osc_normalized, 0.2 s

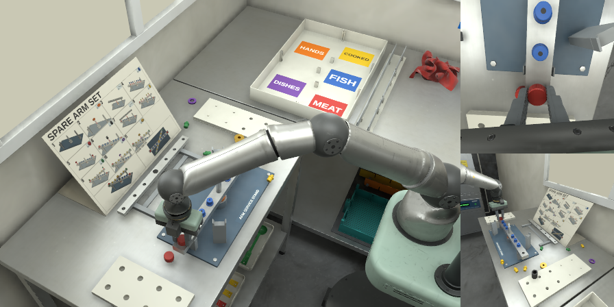R 593 391 76, 0 0 -100, -99 -15 0, 25. Camera 180 891 1089, 32 -60 -73, -88 -48 0

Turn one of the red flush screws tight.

[0.000, 0.000, 0.000, 0.000, -0.001, -0.005, 0.27]
